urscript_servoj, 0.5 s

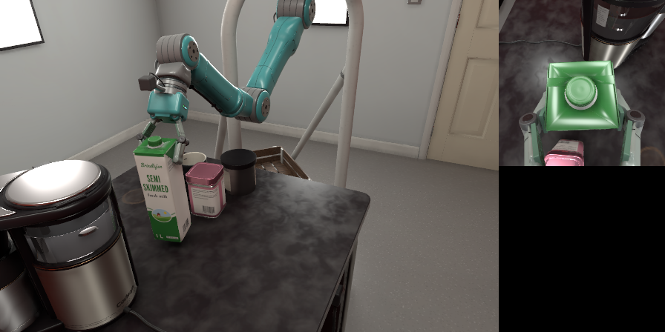R joints 44 52 78 10 -90 -11, 940 -571 213, 58 -33 -75, -49 -87 0, 66. Camera 1602 -569 535, -84 24 -48, 29 96 -4
servoj([0.7748, 0.9139, 1.3614, 0.1698, -1.5654, -0.1977])
rq_move(80)

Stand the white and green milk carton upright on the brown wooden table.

servoj([0.7677, 0.8870, 1.3568, 0.1646, -1.5279, -0.1920])
rq_move(95)
